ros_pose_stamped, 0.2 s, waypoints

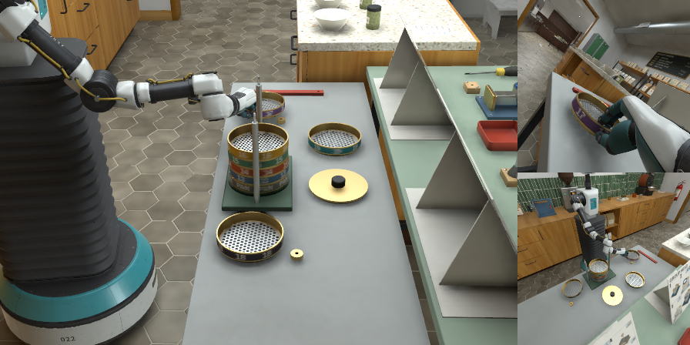R 654 -65 38, 34 44 -83, 52 65 56, 1, tips 15 37 124, 24 53 125, 5 55 125, -10 42 56, -22 42 51. Base. Camera 533 -1734 878, 7 84 -54, 99 -10 -2
pose: {position: {x: 0.6537, y: -0.0654, z: 0.0377}, orientation: {x: 0.314, y: 0.904, z: 0.274, w: 0.095}}
gripper: {position: 0.0013}
thumb: {thumb_x: 0.0146, thumb_y: 0.0375, thumb_z: 0.1237}
index: {index_x: 0.0243, index_y: 0.0527, index_z: 0.1252}
middle: {middle_x: 0.0053, middle_y: 0.0548, middle_z: 0.1249}
ring: {ring_x: -0.0102, ring_y: 0.0424, ring_z: 0.0562}
little: {little_x: -0.0219, little_y: 0.0416, little_z: 0.0507}
base: {forward: 0.0000, left: 0.0000, turn_left: 0.000}

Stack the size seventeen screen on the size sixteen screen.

pose: {position: {x: 0.6534, y: -0.0645, z: 0.0905}, orientation: {x: 0.313, y: 0.903, z: 0.276, w: 0.096}}
gripper: {position: 0.0002}
thumb: {thumb_x: 0.0170, thumb_y: 0.0560, thumb_z: 0.1168}
index: {index_x: 0.0216, index_y: 0.0430, index_z: 0.1213}
middle: {middle_x: 0.0051, middle_y: 0.0457, middle_z: 0.1199}
ring: {ring_x: -0.0103, ring_y: 0.0424, ring_z: 0.0562}
little: {little_x: -0.0215, little_y: 0.0416, little_z: 0.0505}
base: {forward: 0.0000, left: 0.0002, turn_left: 0.000}
